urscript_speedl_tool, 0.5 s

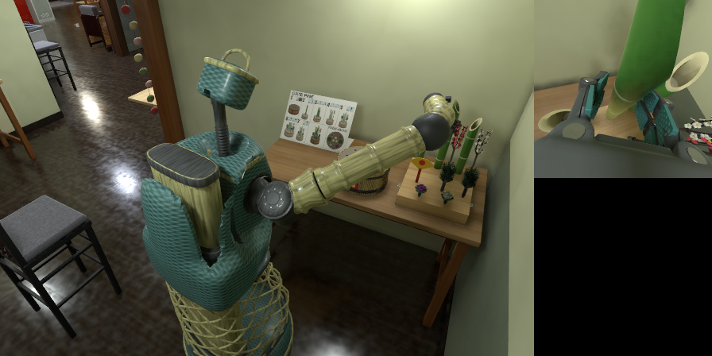R 843 777 1436, 65 67 37, 49 0 -87, 56. Base. Camera 1020, -2 59 80, 100 3 0

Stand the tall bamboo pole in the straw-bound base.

speedl(in_tool([0.000, 0.000, 0.005, 0.00, 0.00, 0.00]), a=5)
rq_move(195)
set_base([0.000, 0.000, 0.000])
